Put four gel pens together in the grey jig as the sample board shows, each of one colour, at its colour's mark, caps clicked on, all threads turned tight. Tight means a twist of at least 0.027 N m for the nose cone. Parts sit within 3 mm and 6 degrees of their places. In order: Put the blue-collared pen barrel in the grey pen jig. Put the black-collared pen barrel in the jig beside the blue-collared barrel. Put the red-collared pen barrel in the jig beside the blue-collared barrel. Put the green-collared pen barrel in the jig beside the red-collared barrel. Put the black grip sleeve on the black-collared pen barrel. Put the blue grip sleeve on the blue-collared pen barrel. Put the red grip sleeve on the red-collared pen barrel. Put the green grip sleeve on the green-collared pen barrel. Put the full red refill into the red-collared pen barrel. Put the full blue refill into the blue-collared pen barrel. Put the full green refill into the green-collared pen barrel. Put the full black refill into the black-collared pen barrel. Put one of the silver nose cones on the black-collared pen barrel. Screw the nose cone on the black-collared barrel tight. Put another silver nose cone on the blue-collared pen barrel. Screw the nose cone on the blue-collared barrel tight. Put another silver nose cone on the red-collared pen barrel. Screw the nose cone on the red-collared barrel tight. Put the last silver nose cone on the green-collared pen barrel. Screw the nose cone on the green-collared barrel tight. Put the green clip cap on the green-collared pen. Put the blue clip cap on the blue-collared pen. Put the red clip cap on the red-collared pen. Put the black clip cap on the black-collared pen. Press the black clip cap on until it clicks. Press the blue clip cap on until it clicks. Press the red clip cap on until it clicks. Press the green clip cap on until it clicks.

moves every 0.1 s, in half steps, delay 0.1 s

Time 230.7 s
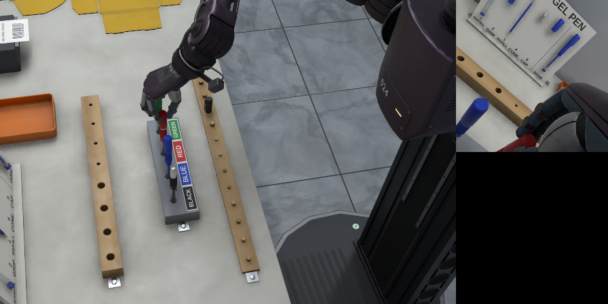C553 R481749456501600498402500480009t513527605i521546606m505549605r492535551l482534546e522688525

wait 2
Rt500503499i499498499m500499499
Rt500501500i500499500m500499500
Rt500498500i500502500m500502500
Rt500496500i500504500m500504500
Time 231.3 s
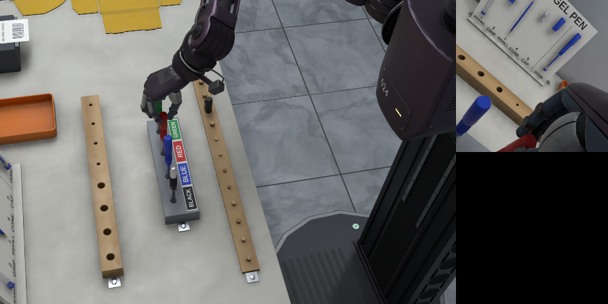C553 R481750456501600498402500480010t513525605i521547606m505550605r492535551l482534546e522688525

Rt500490500i500515500m500511500r500500501l500500501
Ri499515499m500511500r500500502l500499502
Rt500496500i499510499m500507500l500499503
Ri499503499r500500502
